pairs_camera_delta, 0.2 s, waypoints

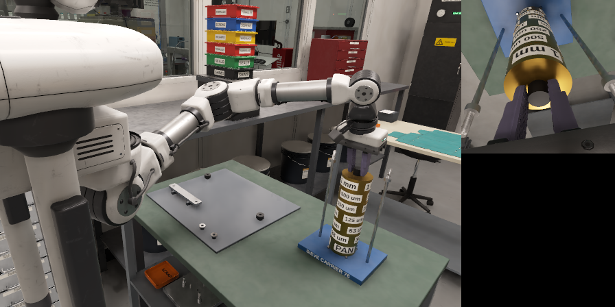R 332 40 808, 15 84 52, -68 -30 67, 23. Base. Camera 1440, 4 -93 -37

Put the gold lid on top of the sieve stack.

position x=+0 y=+0 z=+0 rotation rx=+0.0 ry=-0.1 rz=+0.1 grip=+13
